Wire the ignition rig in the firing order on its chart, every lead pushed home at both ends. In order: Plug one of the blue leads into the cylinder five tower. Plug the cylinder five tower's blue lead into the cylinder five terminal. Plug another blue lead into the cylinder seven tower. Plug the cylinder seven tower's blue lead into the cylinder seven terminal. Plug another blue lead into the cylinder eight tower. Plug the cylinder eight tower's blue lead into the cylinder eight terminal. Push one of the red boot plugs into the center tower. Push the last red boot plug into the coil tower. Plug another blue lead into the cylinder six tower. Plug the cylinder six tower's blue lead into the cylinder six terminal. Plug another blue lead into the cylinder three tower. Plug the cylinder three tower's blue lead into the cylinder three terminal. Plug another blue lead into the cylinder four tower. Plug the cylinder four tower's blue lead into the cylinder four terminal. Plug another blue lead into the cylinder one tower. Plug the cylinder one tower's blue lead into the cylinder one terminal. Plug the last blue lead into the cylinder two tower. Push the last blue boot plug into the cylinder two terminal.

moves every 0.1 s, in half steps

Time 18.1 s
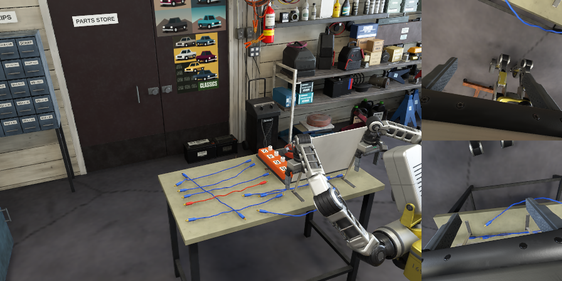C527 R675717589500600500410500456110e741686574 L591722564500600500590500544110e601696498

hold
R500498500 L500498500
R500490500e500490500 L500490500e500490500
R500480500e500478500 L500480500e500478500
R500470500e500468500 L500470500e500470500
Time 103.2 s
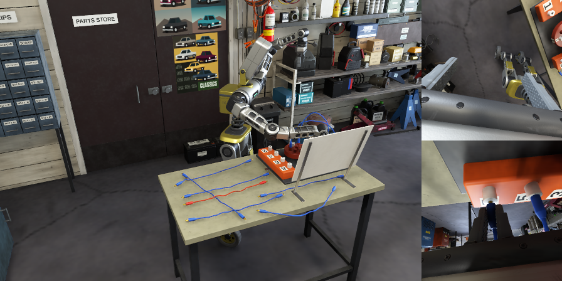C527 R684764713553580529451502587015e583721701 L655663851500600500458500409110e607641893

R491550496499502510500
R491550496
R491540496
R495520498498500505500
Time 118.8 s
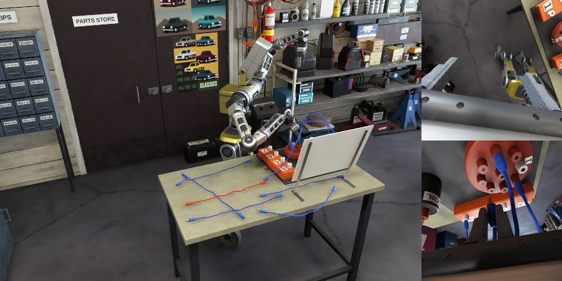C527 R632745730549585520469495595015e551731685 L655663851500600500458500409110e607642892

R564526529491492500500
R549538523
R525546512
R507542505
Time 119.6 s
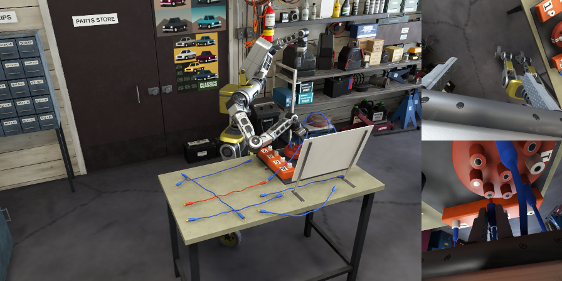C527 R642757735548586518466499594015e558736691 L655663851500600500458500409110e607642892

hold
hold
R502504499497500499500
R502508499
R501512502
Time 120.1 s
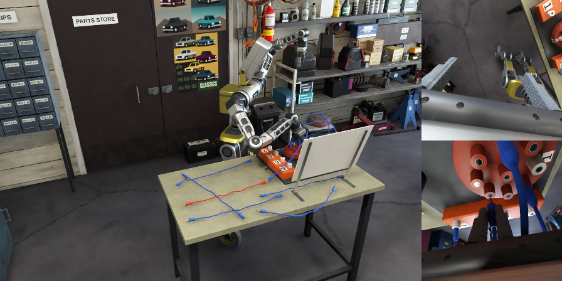C527 R642758735548586517466500594015e557736691 L655663851500600500458500409110e607642892

R500516500498502501500
R499526498
R499538498499500503500
R499544494499502507500
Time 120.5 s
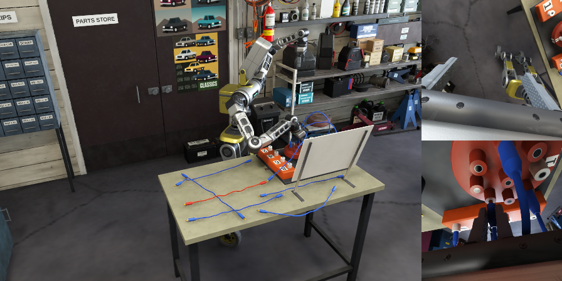C527 R642762735548586516466501594015e556737692 L654663851500600500458500409110e607642892

R498544492
R498544492498502508500
R499540494
R498514496496500505500
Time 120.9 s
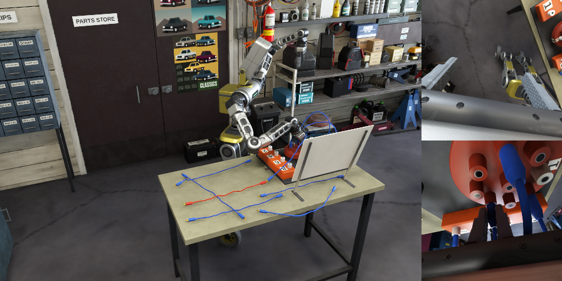C527 R642764735548586517467500594015e556738692 L654663851500600500458500409110e607642893

R500498500498498501500
R500494500
R500492500
R500492500499500498500
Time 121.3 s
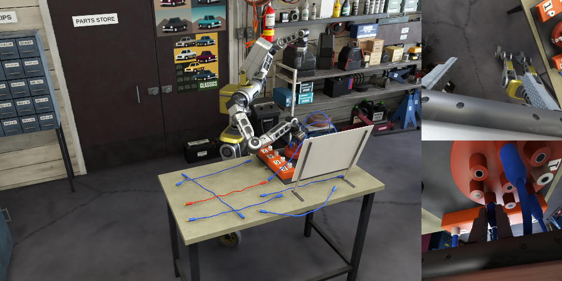C527 R642763735548586517466500594015e556738692 L655663851500600500458500409110e607642892

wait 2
R499500498500500500500
R499506498498500501510
R499506498498502501506
hold
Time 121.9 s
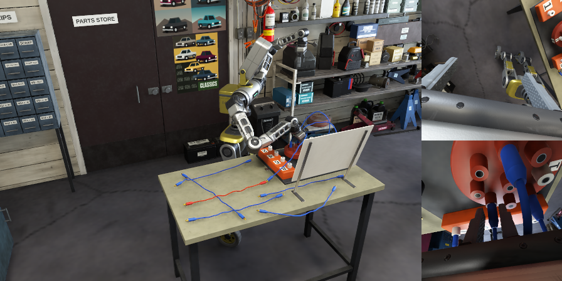C527 R642764735548586516466501594024e556738692 L655663851500600500458500409110e607642892

hold
R497500499
R493478499500498500500
R489454497
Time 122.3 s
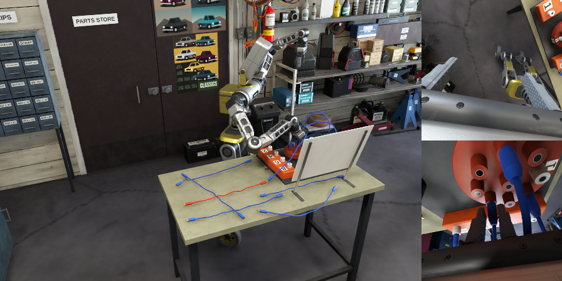C527 R641761735547587516466501594021e556737692 L655663851500600500458500409110e607642892

R485446494496500509500
R480452493492500523500
R475462491490500531500
R468472488489500534500
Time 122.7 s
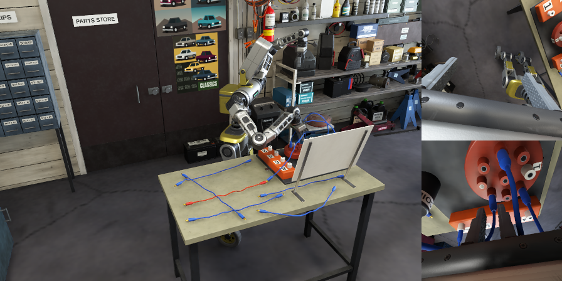C527 R636751733532594511466501594021e563731691 L655663851500600500458500409110e607642892

R463482486487500535500e535460497
R460490485487500535500e526452490
R460494485489500534500e519454489
R460496485489500534500e519458494
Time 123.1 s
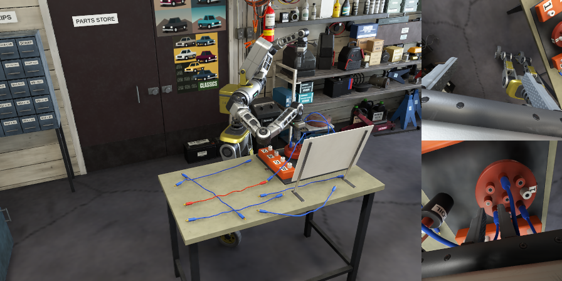C527 R628749730507600502466500594021e569722689 L655663851500600500458500409110e607642892

R459496484487500535500e518460495
R460496485487500535500e516462496
R460496485489500534500e516456496
R460496485489500534500e512448493
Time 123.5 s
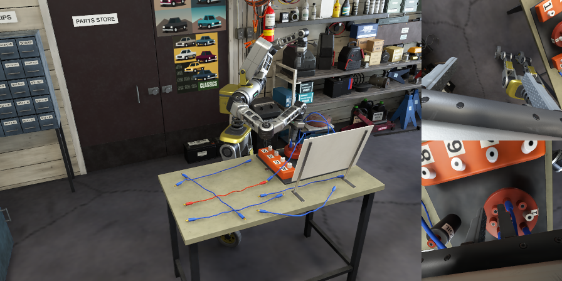C527 R619748727482598493466500594021e573713688 L655663851500600500458500409110e607642892

R457494485489500534500e510440492
R455492484490500528500e501440490
R452480479499500507500e469440472
R447470474509500484500e425440450
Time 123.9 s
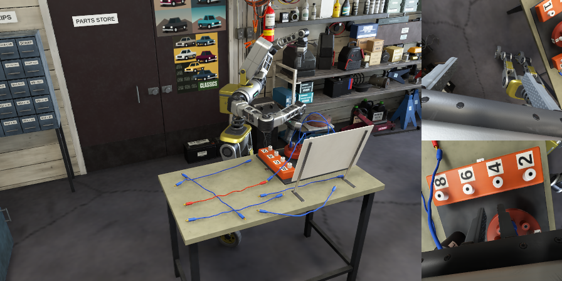C527 R609745722470595490466500594021e571700685 L655663851500600500458500409110e607641893

R440466469515502469500e388456441
R435470460517502465500e362478448
R433482448517502468500
R431496437515502469500
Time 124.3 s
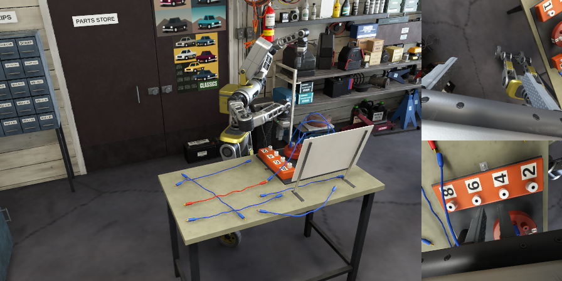C527 R595740713495600501467497594021e542694674 L655663851500600500458500409110e607642893

R434512429514502472500
R437524423513502477500
R442536420507502485500
R448544417504500491525
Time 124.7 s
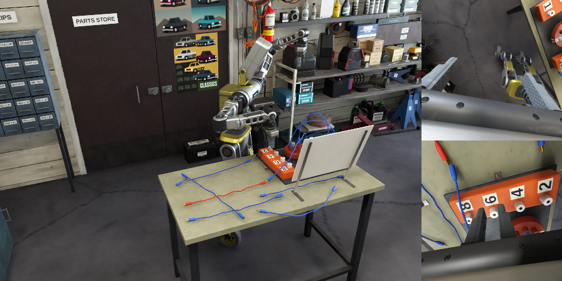C527 R582746697511599509467495594021e508694677 L655663851500600500458500409110e607642893

R452552417500500500500
R458560418494502510500
R472570424488502520500
R487576434485500527500
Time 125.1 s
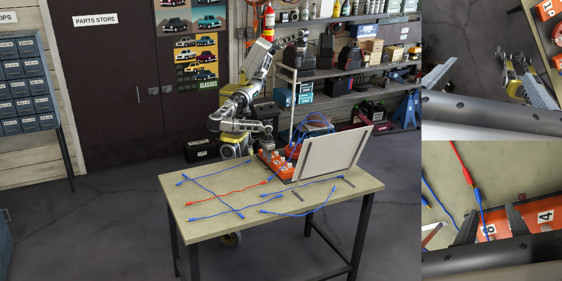C527 R574760680501600505468496595046e500694680 L655663851500600500458500409110e607642893

R502572453483500532500
R516562471482500533500
R523552483485500527500
R520542491491500516500
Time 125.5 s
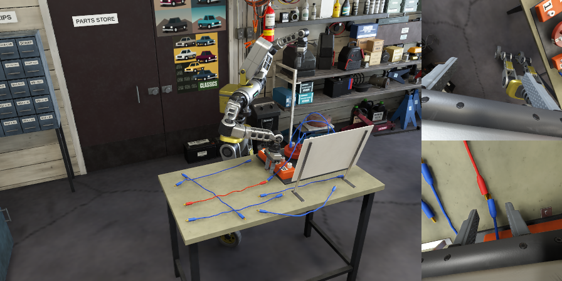C527 R577773674480598494468499595046e516700675 L655663851500600500458500409110e607642893

R511524496495500507500
hold
hold
hold
R500520500499498503479
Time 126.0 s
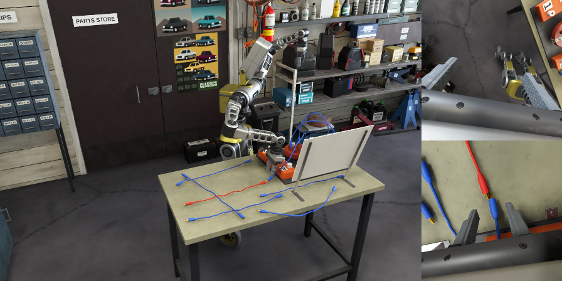C527 R578774673478597493468500595046e520702674 L655663851500600500458500409110e607642893

R499540498498496505500
R500544500498496505500
R500536500497498504500
R498526501
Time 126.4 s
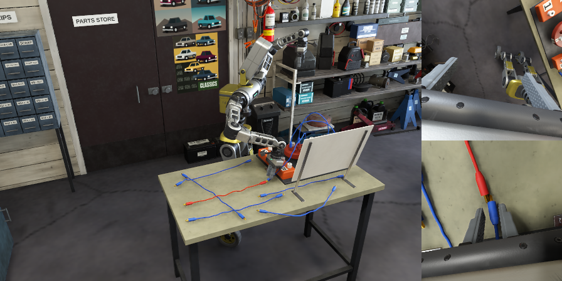C527 R578783673475596491466500594025e524705674 L655663851500600500458500409110e607641892

R498520501
R500512500
hold
hold
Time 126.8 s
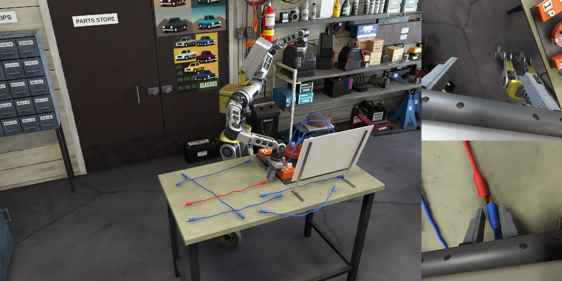C527 R577786673475596490466501594025e524706674 L655663851500600500458500409110e607641892

R500500500500500500475
hold
hold
hold
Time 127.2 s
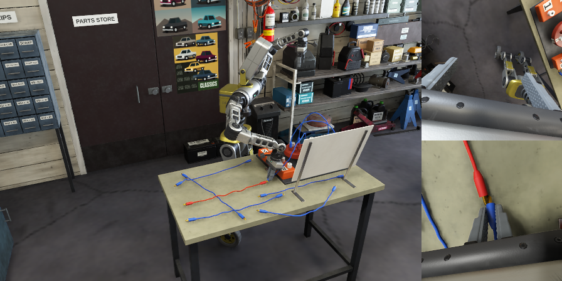C527 R577786673475596490466501594014e524706674 L655663851500600500458500409110e607641892

R500496500
R503476501503498496500
R505452502506498490500
R505440502510498481500
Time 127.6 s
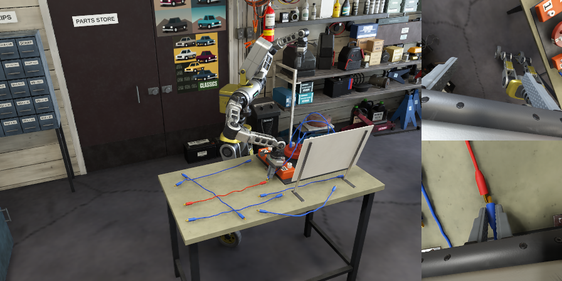C527 R578780673478597492465500594014e522704674 L655663851500600500458500409110e607641892

R505440502514498472500
R508438502514498467500
R509442504515498469500
R506464503510498481500
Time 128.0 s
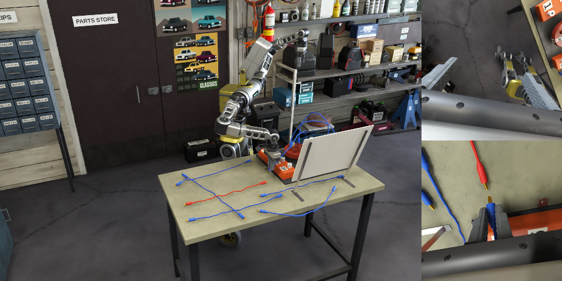C527 R579769674498600500464499593014e509697676 L655663851500600500458500409110e607641892

hold
hold
hold
hold
hold
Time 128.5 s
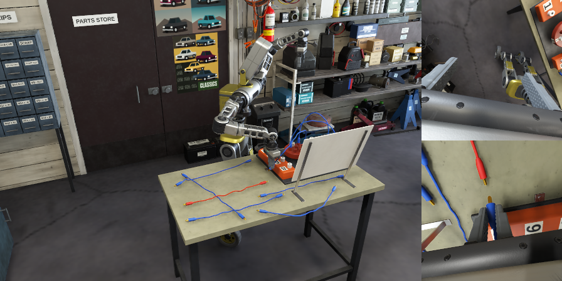C527 R580766674503600503463498593014e507697677 L655663851500600500458500409110e607641892

R514482504504500486500
R530464509511498474500
R536456512514496467500
R539458513515496465500
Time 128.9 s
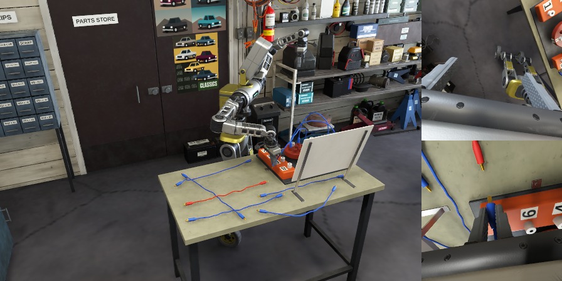C527 R585760676519598510462498592014e504695678 L655663851500600500458500409110e607641892

R542462514515498465500
R543466515515498465500
R546472518515498465500
R551482522513498465500
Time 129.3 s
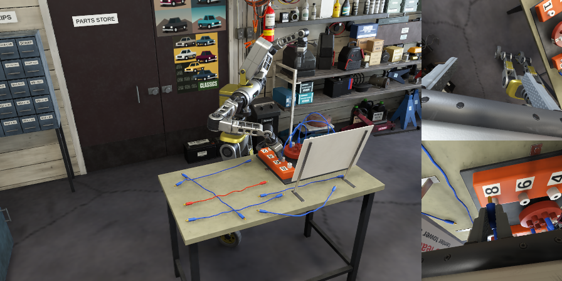C527 R594752679543588520459499591014e500693680 L655663851500600500458500409110e607641892

R555496525513498465500
R555508525514498467500
R549520523508498477500
R540526519
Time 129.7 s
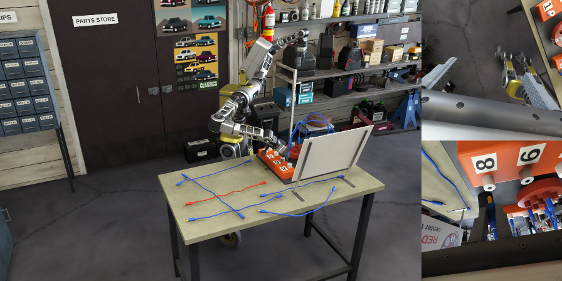C527 R606754684561574528458500591014e503695678 L655663851500600500458500409110e607641892

R526528513501500497500
R510526506
R501518502
hold
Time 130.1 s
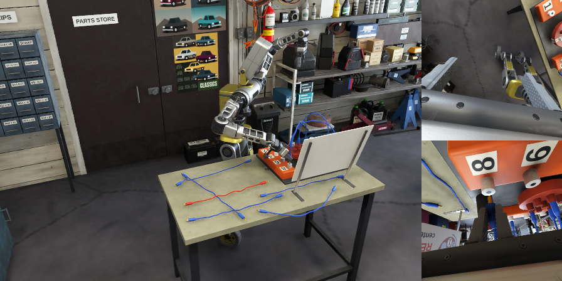C527 R609759686562573528458500591014e507697677 L655663851500600500458500409110e607642892

hold
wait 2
R500502500
R502506499
R500510500
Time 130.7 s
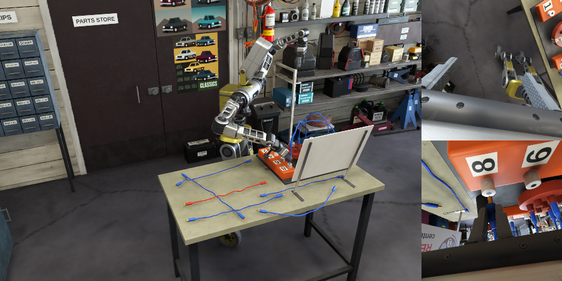C527 R609759686562573528458500591014e507697677 L655663851500600500458500409110e607642892

R500514500
R500526500501500502500
R498536501
R498536501500500504500
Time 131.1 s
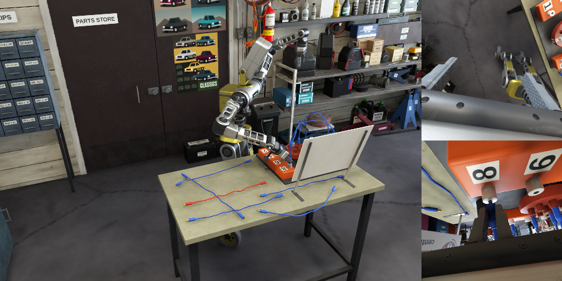C527 R609764686562573529458500591014e508698677 L655663851500600500458500409110e607641892

R496534502499500507500
R496534502
R496524502
R498510501499500503500
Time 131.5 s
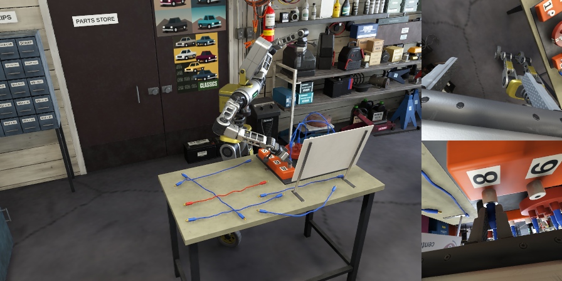C527 R609765686562573528458500591014e509699677 L654663851500600500458500409110e607641893

R500498500500500500500
R500494500
hold
hold
